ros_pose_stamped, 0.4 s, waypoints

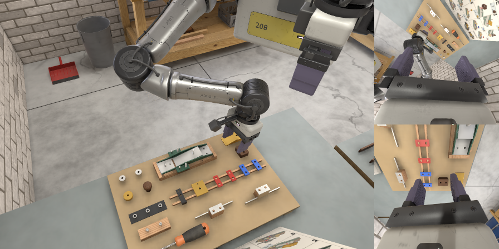R 314 -7 162, 14 -10 -99, -41 -91 3, 56. L 390 110 533, 0 0 -100, 100 -2 0, 94. Base. Camera 807 115 808, -56 -33 -76, -52 86 0
right_pose: {position: {x: 0.3139, y: -0.0069, z: 0.1615}, orientation: {x: 0.974, y: -0.207, z: 0.080, w: 0.032}}
right_gripper: {position: 0.0560}
left_pose: {position: {x: 0.3903, y: 0.1101, z: 0.5330}, orientation: {x: 0.713, y: 0.701, z: 0.001, w: 0.002}}
left_gripper: {position: 0.0940}
base: {forward: 0.0000, left: 0.0000, turn_left: 0.000}

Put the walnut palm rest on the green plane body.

right_pose: {position: {x: 0.2375, y: 0.0131, z: 0.0802}, orientation: {x: 0.948, y: -0.295, z: 0.118, w: 0.035}}
left_pose: {position: {x: 0.3902, y: 0.1101, z: 0.5331}, orientation: {x: 0.713, y: 0.701, z: 0.001, w: 0.002}}
base: {forward: 0.0000, left: 0.0001, turn_left: 0.000}
